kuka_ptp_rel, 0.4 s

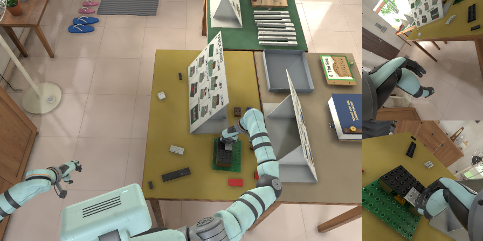R joints 37 67 -14 68 132 -108 -37, 488 -458 834, -12 -8 -99, 32 94 -12, 0, tips 16 31 88, 17 40 89, 6 37 59. L joints 52 80 -41 131 86 -69 51, 447 203 917, 0 -1 -100, -82 57 0, 39, tips 12 -13 104, 18 -65 105, 3 -65 105. Torso joints 197. Base. Camera -41 -119 2014, 50 -11 -86, -22 -98 0

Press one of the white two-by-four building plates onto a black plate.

R: PTP_REL {A1 0.13, A2 1.82, A3 0.12, A4 2.08, A5 1.85, A6 -0.72, A7 2.12}
R: GRIP(0.4)
R: SET_thumb({thumb_x 0.0, thumb_y -3.3, thumb_z 3.4})
R: SET_index({index_x -1.0, index_y 4.6, index_z 3.7})
R: SET_middle({middle_x 0.1, middle_y 0.1, middle_z 0.3})
L: PTP_REL {A1 -0.42, A2 0.47, A3 0.24, A4 0.43, A5 -0.16, A6 0.42, A7 -0.02}
L: GRIP(39.2)
